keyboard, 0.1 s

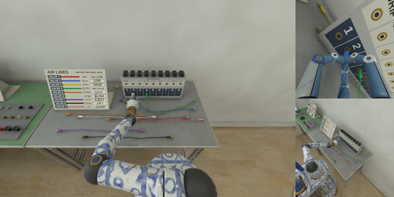R -107 683 638, 0 22 98, 87 -49 11, 0, tips 0 -7 132, 5 3 132, -6 4 132. Base. Head 0 48. Camera 1595, 0 74 67, 100 0 0

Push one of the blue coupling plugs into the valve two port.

> r1 w3 z27
